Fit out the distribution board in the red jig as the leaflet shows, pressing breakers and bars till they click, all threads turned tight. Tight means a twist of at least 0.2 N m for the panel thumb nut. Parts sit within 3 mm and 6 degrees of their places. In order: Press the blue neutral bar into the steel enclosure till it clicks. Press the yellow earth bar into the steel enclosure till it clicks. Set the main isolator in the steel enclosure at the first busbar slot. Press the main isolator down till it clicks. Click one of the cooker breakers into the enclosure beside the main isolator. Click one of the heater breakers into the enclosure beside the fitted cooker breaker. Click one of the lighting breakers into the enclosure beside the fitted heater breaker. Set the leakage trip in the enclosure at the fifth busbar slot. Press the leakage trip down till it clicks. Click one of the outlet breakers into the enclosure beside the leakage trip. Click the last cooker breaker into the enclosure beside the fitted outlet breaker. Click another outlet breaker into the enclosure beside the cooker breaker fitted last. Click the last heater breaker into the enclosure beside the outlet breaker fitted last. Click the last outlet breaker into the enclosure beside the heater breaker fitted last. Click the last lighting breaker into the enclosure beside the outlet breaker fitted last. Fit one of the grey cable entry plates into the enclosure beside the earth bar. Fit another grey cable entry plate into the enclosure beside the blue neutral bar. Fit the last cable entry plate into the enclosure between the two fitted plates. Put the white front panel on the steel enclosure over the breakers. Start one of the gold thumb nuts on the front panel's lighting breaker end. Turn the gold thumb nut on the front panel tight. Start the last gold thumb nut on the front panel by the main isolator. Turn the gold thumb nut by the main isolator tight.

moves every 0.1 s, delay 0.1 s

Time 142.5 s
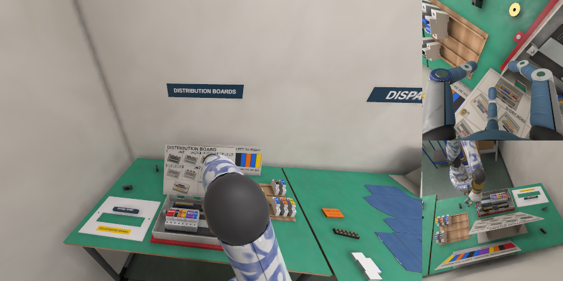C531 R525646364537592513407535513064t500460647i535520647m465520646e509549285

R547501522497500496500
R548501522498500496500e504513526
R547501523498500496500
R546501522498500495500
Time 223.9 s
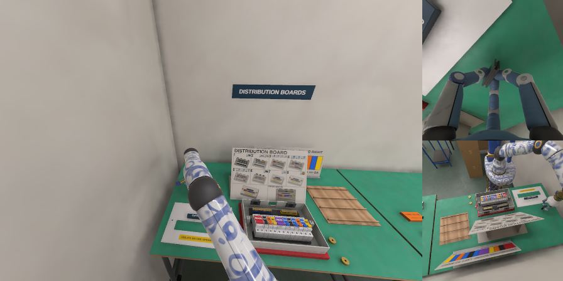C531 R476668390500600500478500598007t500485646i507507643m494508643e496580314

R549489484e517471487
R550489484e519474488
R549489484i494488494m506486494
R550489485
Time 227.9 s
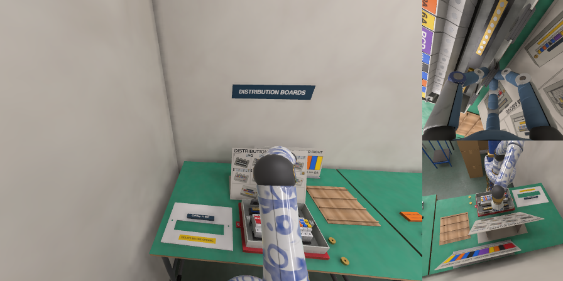C531 R580661370497600494508506599007t500484646i507506644m493506644e538561314

R500506500
R500505500
R500505500
R500505500
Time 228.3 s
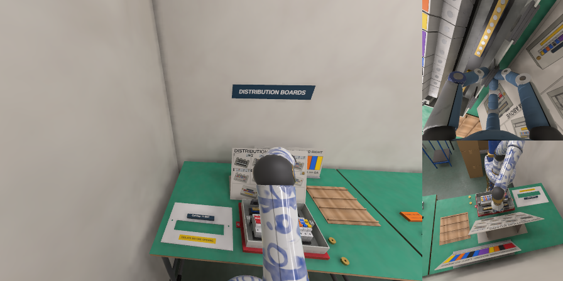C531 R580663370497600494508506599007t500484646i507506644m493506644e538562315

R500506500
R500506500
hold
R500500500
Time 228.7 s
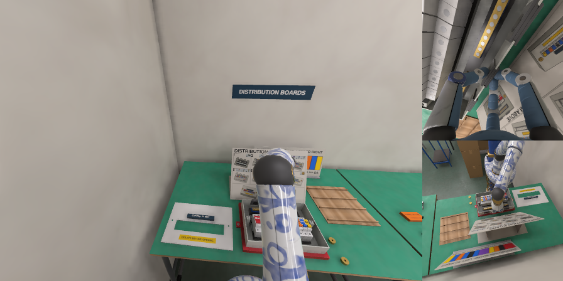C531 R580665370497600495508506599007t500484646i507506644m493506643e538563316

hold
R500500500
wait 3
Rt500511495i498495498m502495498
Rt500499500i499500500m501500500
Ri501500500m499500500
Rt500498500i502500500m498500500
Rt500499500i503501500m497501500
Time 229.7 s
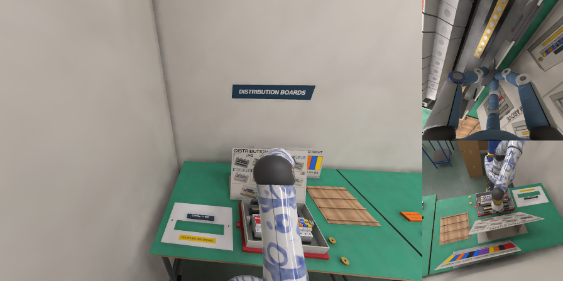C531 R580665370497600494508506599010t500481647i508507644m493507644e538563316

Rt500498500i503501500m497501500
Rt500497499i504501500m496501500
hold
Rt500500499i502501500
Rt500501501i504502502m496501502
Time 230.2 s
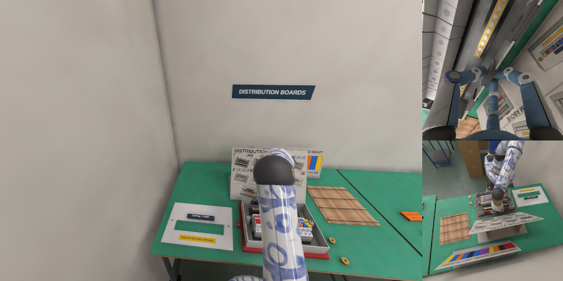C531 R580665370497600494508506599017t500479646i511508644m489508644e538563316

R500492500t500501501i505502502m495502502
R499478500m495502502
R487474497t500494500i509504501m491504501
R467482494t500491500i510505501m490505501
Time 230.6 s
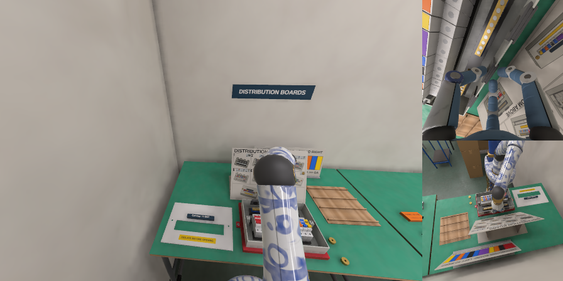C531 R580660370497600495508506599022t500479647i516510646m485510645e538561314

R451492493500500499500m491504501
R446499492
R445502492501500500500e475490482
R445503492i501500500e476492483
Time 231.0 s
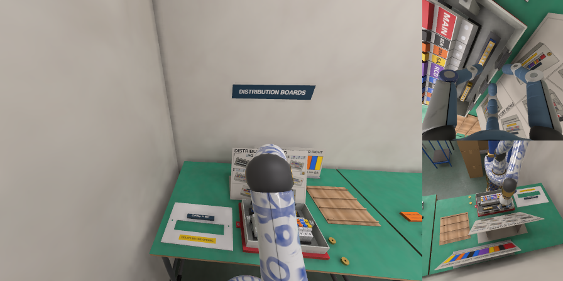C531 R561656367499600495508505600042t500471647i525515647m475514646e529554305

R444503491e478494483
R444503491500500500500
R445503492
R445503492501500500500
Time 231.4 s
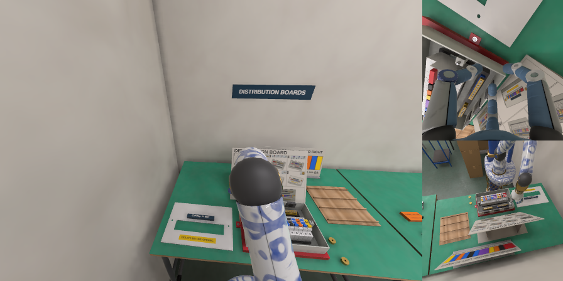C531 R537657363499600497509503600043t500470647i526515647m474515647e519551298

R445503492
R446503491
R446503492
R445503492501501500500e477504490
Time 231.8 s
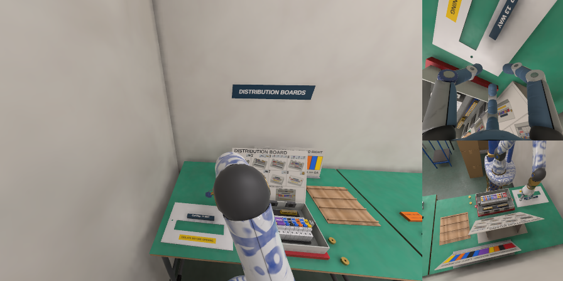C531 R513658359500600498509502600043t500470647i526515647m474515647e511551292

R447506492e476507491
R451513492501500500500e477510495
R465519495
R483524498
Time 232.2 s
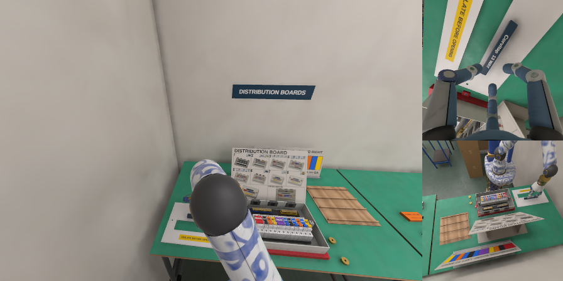C531 R490662356501600499509500600043t500470647i526515647m474515647e501554289

R497520500
hold
R501502499
R500500499
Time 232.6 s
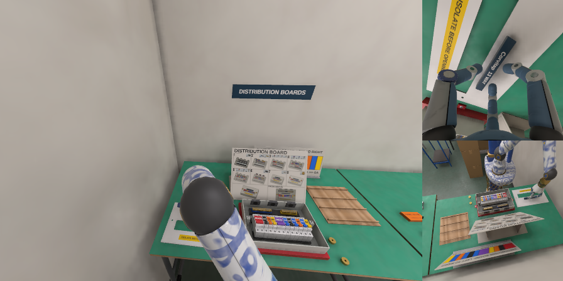C531 R486669355501600500509500600043t500470647i526515647m474515647e498557291

hold
R500503502
R500509503
R500513504501500501500
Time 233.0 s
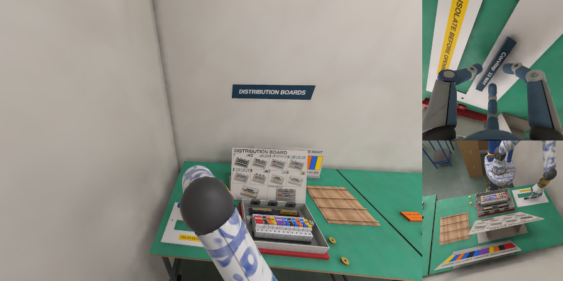C531 R486670355500600500509500600043t500470647i526515647m474515647e497558291

R501513502
R501510500
hold
hold
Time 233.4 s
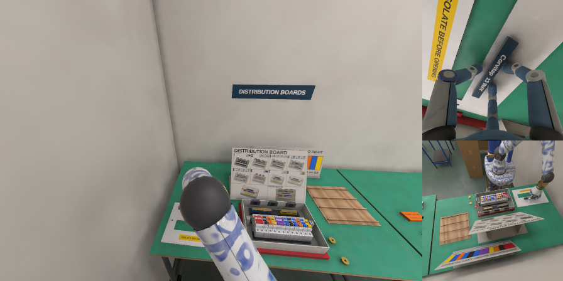C531 R486675356500600500509500600043t500470647i526515647m474515647e497560294

Rt500503500i497498500m503499500
R500500500t500509500i492496500m507496500
Rt500513500i489494500m511494500
Rt500504500i497498500m503498500
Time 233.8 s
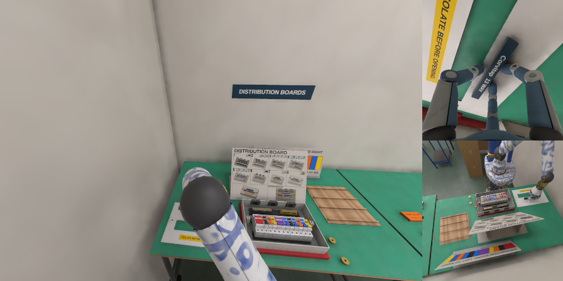C531 R486676356500600500509500600034t500476647i522513647m478513647e497560294

Rt500505498i493496497m507496497
Rt500510495i488493493m512493493
Rt500515492i482489489m518489489
Rt500515493i486490492m514490492
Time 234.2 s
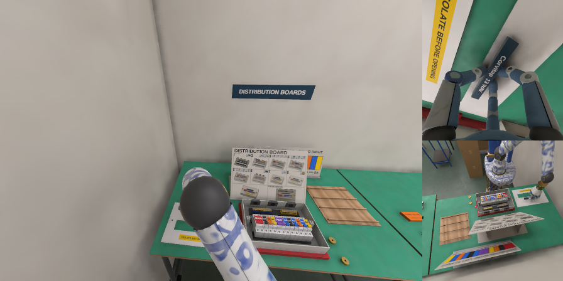C531 R486676356500600500509500600019t500480646i513510644m487510644e497560294

R500497500t500516493i491490495m509490495
R500487500i495490496m505490496
R501476500t500516492
R501469499t500517492i496489496m504490496
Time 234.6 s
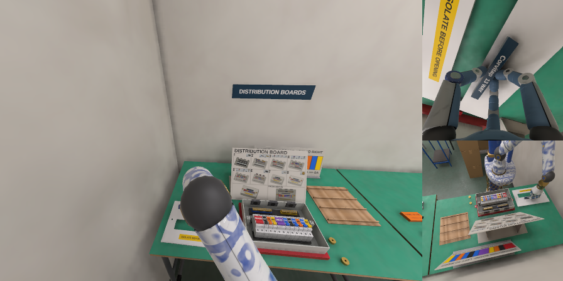C531 R486672356500600500509500600014t500480647i509509643m491509643e497559293

R500465499
R501465500t500516492i497489496m504489496
R503465500t500515493i491491494m509492494
R511466499499500500500e510489489
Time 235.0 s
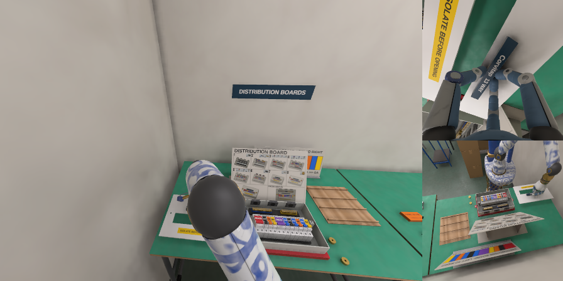C531 R487658356499600501509499600014t500480647i509508643m491508643e502553288

R520468498
R533476498499500500500
R544485497498500500500
R549492497
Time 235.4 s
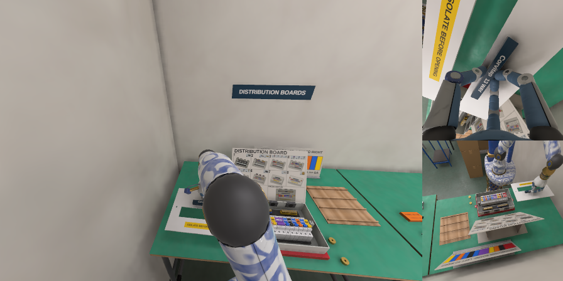C531 R497646356499600500509500600012t500480647i507508643m493508642e509548283

R550496497498500499500
R551497497
R552496497498499500500
R553496497
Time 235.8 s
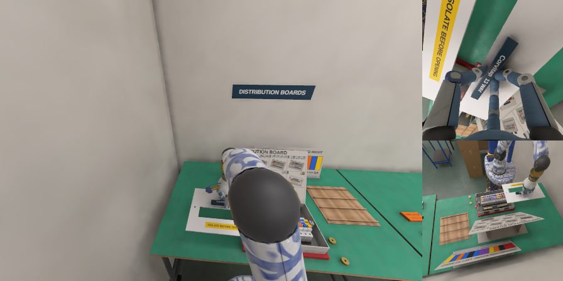C531 R519644355499600497509503600012t500480647i507508643m493508642e518545283

R552496497
R550496497498500499500e510501506
R551495497e508502509
R551496498
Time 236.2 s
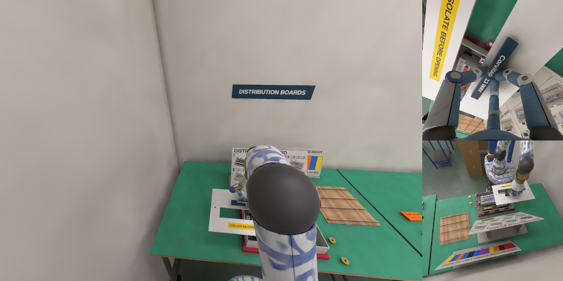C531 R542643353499600495508505600012t500480647i507508643m493508642e524544285

R551496497499500500500
R551496497498500500500
R550497497498500499500
R548503498
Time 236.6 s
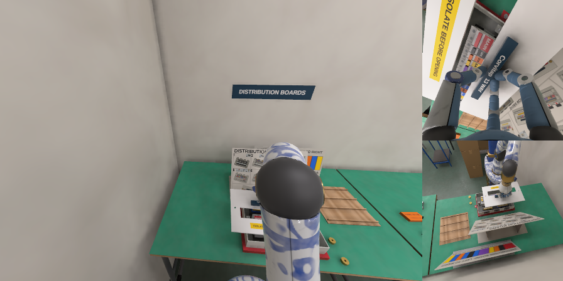C531 R565641352498600493508507599012t500480647i507508643m493508642e530545290

R540510498499499499500
R523517499
R507519500
R500512500
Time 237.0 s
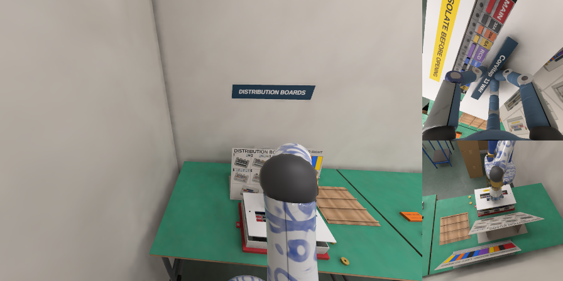C531 R579647351499600491507509599012t500480647i507508643m493508642e534548297

R499504499
hold
hold
R500499501
R500501501500500501500
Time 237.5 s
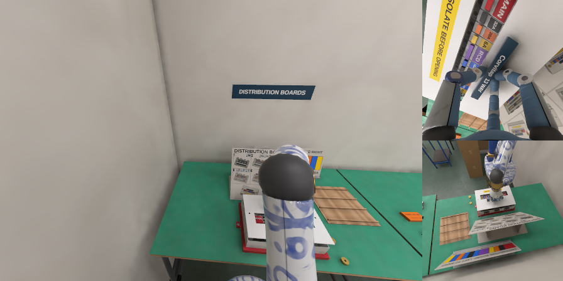C531 R579650351499600492507508599012t500480647i507508643m493508642e535549299

R500503501
R501504501500500501500
R500504501
R500505501500500501500
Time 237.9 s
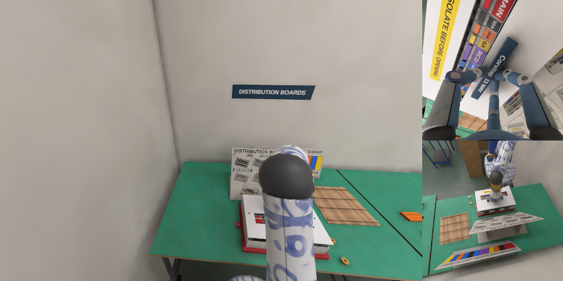C531 R579651352498600492507508599012t500480647i507508643m493508642e535550300

R500505500
R500504500
R500504500
R500504500
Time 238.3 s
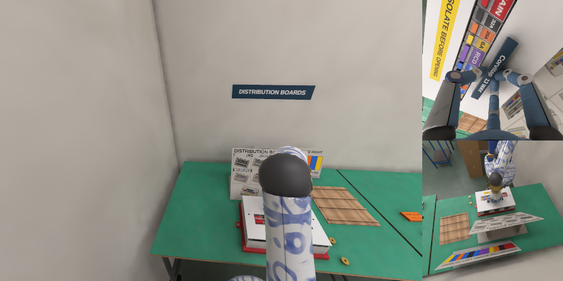C531 R579654352497600492507508599012t500480647i507508643m493508642e535551301

R500505499
R500505499
R500505500
R500504500
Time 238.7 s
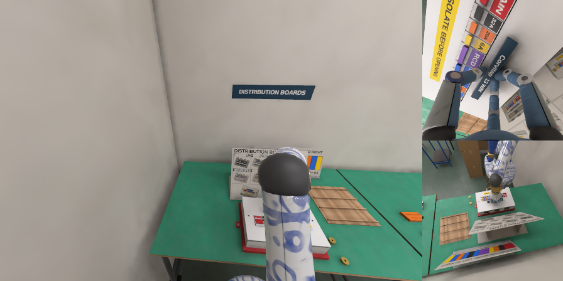C531 R579656352497600492507508599012t500480647i507508643m493508642e536552303

R500504500
R500504500e497504505
R500504500
hold
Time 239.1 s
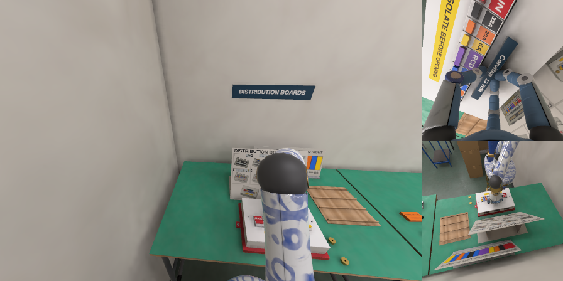C531 R579658352497600492507508599012t500480647i507508643m493508642e535553304

R500499500
hold
R500499500
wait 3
R500500500i494493495m506493496
Rt500509496i500496499m499497500
Rt500500499i509502503m490502503
Rt500496500i514504504m486504504
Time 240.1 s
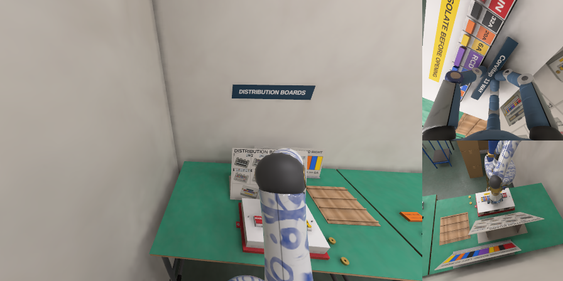C531 R579658352497600492507508599013t500480647i507509643m493509642e535553304

Rt500496500i515504504m485504504
Rt500496500i512503502m489503503
Rt500496501i505501501m494502502
Rt500496501
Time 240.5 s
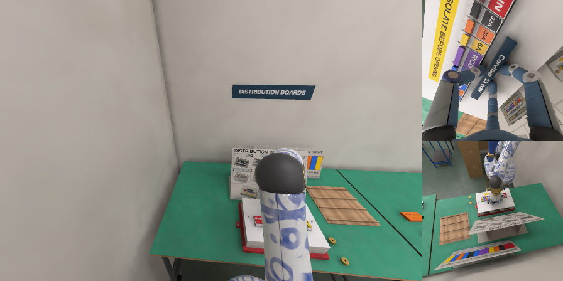C531 R579658352497600492507508599031t500477646i522512646m480512645e535553304

R500495499t500495501
R501483498m496502502
R509477495500501500500t500495501i499500500m499501500
R526482488501503499500t500500501m501500500
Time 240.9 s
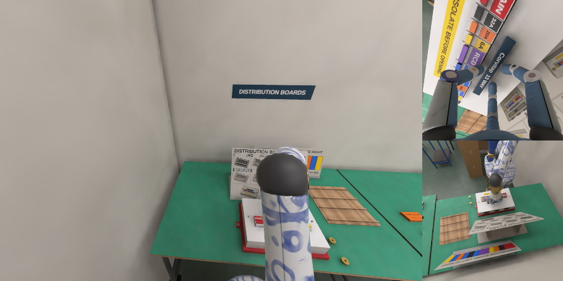C531 R579654352497600492507508599037t500473647i523512647m477513647e535552302

R540491483502505499500t500502500
R547497480502506499500
R549500480501506499500
R549502480502506499500
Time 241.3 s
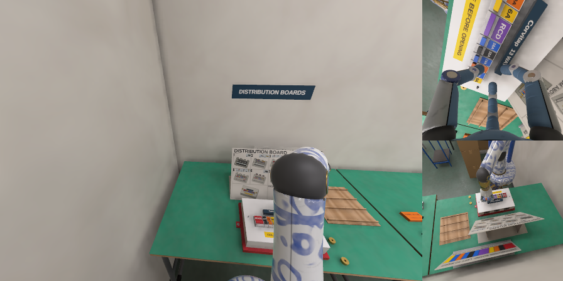C531 R597650344498600495515506599035t500474647i522512647m478513647e541550300

R549502479502506499500
R549501478502506498500e523508507
R548503479502505498500e524510508
R547506480502505498500
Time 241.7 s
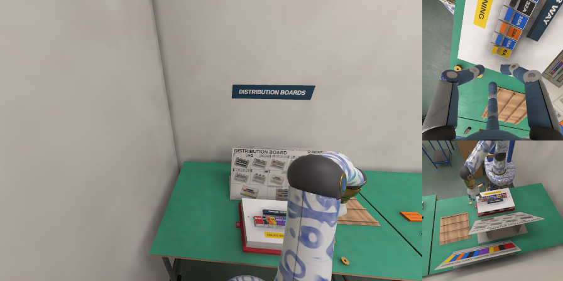C531 R618651335499600498524503597035t500475647i522512647m478513647e552553303

R542514482502505498500
R528530489501504499500
R514539495
R505534498
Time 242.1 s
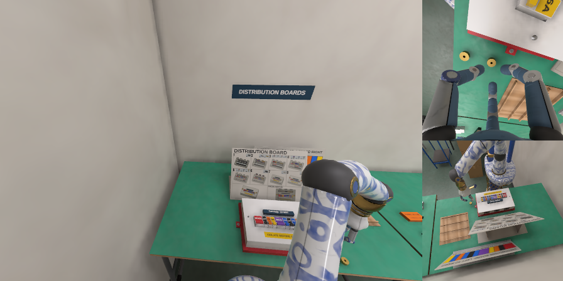C531 R633661329499600499530501596035t500475647i522512647m478513647e564559306

R501523499501500499500
R499511500
hold
hold
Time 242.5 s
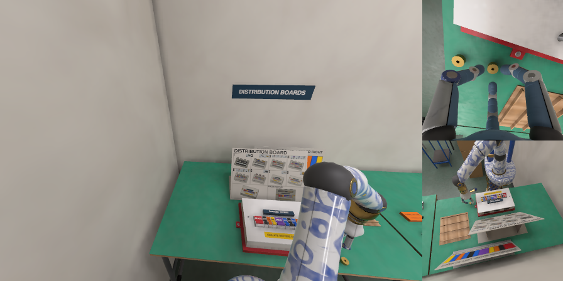C531 R634669329500600500530500596035t500475647i522512647m478513647e568563309

hold
R500507500
R501513501
R501515501
